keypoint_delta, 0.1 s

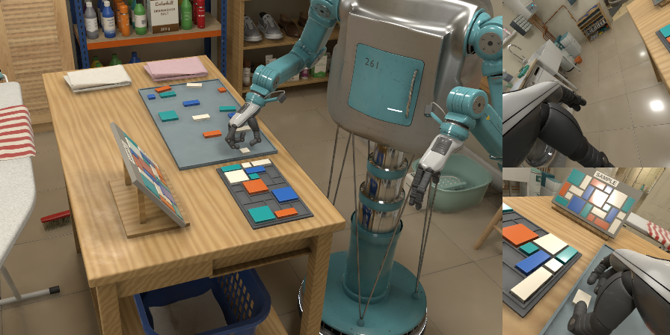R 9 907 1531, 14 95 -28, -89 0 -46, 20, tips 17 23 106, 17 71 107, 7 44 75. L 434 776 1140, 1 100 2, 62 -3 78, 96, tips 15 12 123, 21 -106 124, 4 -106 125. Base. Camera 1782, 2 54 84, 100 -3 0

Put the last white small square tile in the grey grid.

R500507500496500498504500502t500500500i500500500m500500500 L500500500 B500500500
